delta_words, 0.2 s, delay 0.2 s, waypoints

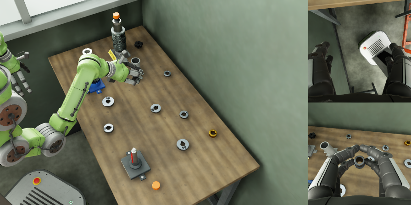R -76 931 886, 63 62 47, 60 -1 -80, 0, tips 19 -6 146, 18 7 146, -18 17 147, -18 -19 146. L -593 1035 934, 22 97 -3, 34 -11 -94, 126, tips 18 74 147, 18 -74 147, -18 -74 147, -18 74 147. Camera 1934, 0 79 62, 100 0 0

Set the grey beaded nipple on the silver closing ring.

R left 82 up 30 away 54 ccw 8t500502499i500496498m500496499r500504499 L right 1 tipaway 0
